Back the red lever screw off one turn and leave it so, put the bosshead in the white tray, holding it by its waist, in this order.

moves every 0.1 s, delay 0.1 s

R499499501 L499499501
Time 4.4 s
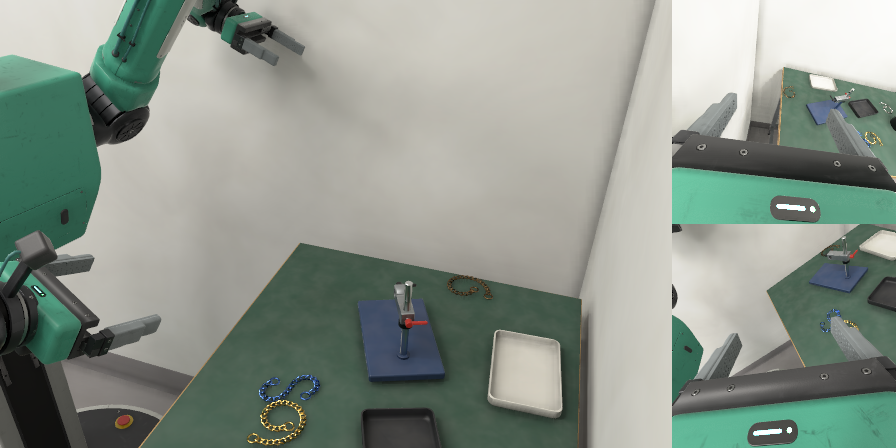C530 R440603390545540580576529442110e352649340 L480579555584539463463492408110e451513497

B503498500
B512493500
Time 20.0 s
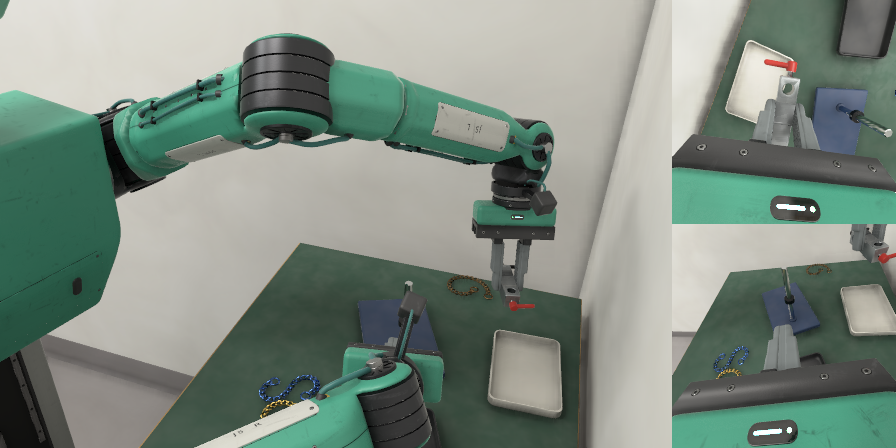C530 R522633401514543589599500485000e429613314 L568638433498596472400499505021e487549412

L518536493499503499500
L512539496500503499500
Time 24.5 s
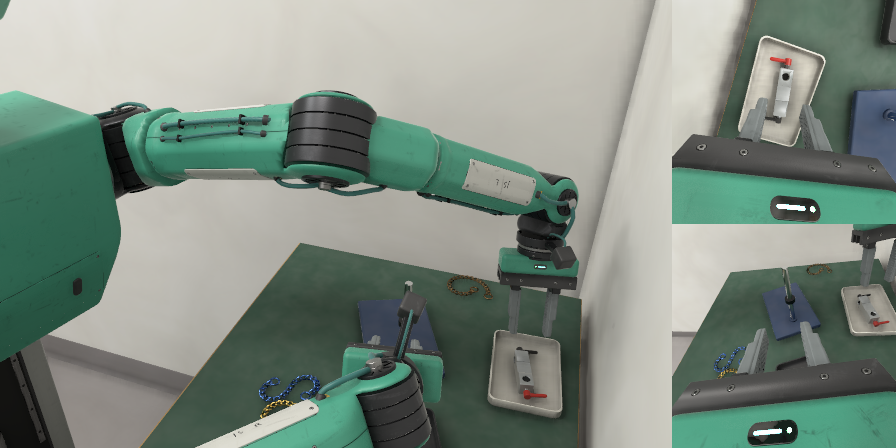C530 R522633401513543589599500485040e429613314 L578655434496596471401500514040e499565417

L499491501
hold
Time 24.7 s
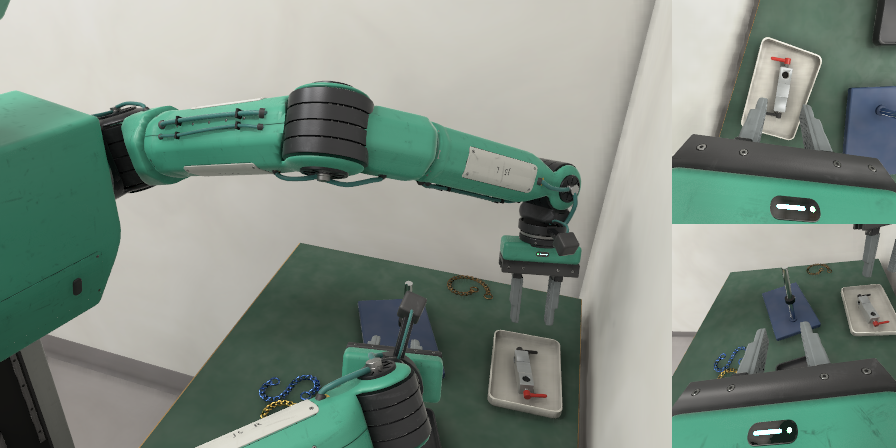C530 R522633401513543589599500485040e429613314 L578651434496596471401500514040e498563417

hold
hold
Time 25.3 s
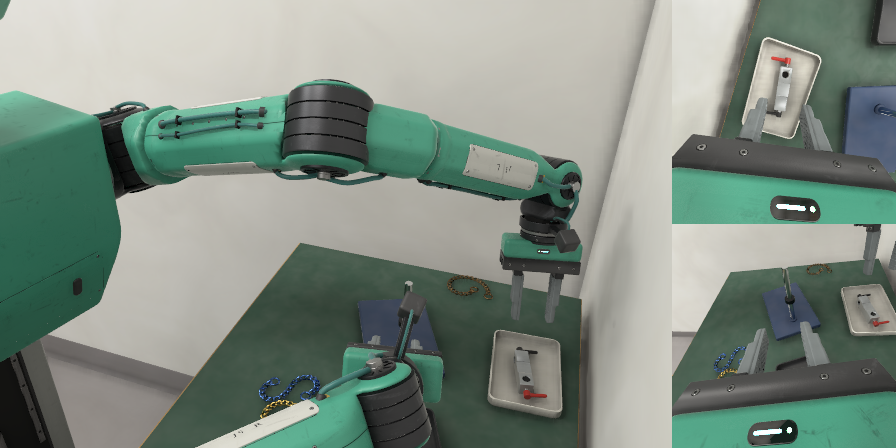C530 R522634401513543589599500485040e429613314 L578650434496596471401500514040e498563417

hold
hold
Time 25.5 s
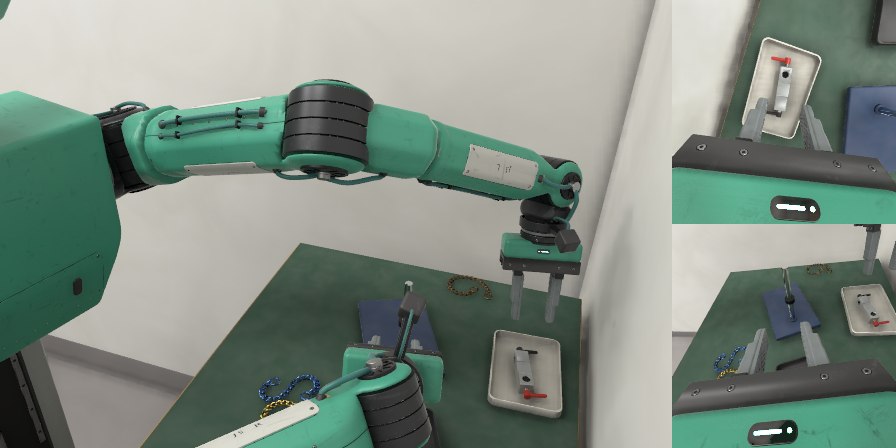C530 R522634401513543589599500485040e429613314 L578650434496596471401500514040e498563417

done
